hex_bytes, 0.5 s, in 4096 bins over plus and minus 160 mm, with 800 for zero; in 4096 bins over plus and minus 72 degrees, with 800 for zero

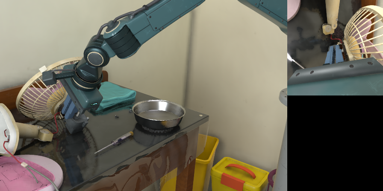R -172 354 811, -40 82 41, -57 -57 59, 6. Camera 426, 1 35 94, 100 -4 0

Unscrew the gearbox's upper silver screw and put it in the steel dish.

7FB8118068077FF92AFFF
